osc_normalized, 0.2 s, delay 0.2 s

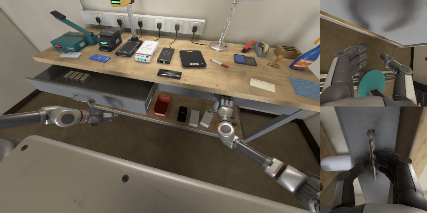R 657 -276 52, 100 -3 0, 0 0 100, 22, tips 0 -21 145, 23 19 146, 0 19 146, -23 19 146. L 388 382 25, 57 -39 -72, 3 -86 50, 29, tips 0 24 145, 23 -23 147, 0 -23 147, -23 -23 147. Camera 122 17 590, 58 14 -80, 23 -97 0

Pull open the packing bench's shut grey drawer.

[0.000, 0.000, 0.000, 0.000, 0.000, 0.000, 0.84, 0.000, 0.013, 0.000, 0.000, -0.014, 0.000, 0.000, -0.014, 0.000, 0.000, -0.014, 0.000, 0.000, 0.000, 0.000, 0.000, 0.000, 0.000, 0.52, 0.000, 0.000, 0.000, 0.000, 0.000, 0.000, 0.000, 0.000, 0.000, 0.000, 0.000, 0.000]
